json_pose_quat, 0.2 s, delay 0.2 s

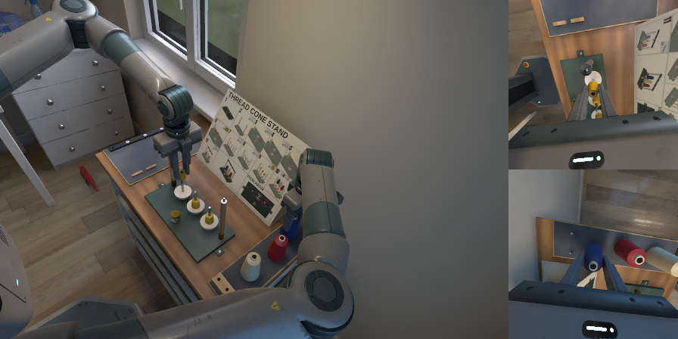R 736 -195 84, 0 0 -100, -100 -5 0, 45. L 543 131 133, 0 0 -100, 100 4 0, 24. Base. Camera 269 -418 798, 52 46 -72, 75 -64 13
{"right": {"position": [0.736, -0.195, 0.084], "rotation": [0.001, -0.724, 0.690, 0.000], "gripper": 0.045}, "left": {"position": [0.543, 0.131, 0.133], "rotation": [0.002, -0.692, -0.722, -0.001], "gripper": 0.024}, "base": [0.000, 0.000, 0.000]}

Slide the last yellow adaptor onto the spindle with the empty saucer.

{"right": {"gripper": 0.035}, "left": {"position": [0.543, 0.129, 0.130], "rotation": [0.001, -0.692, -0.722, -0.001], "gripper": 0.000}}
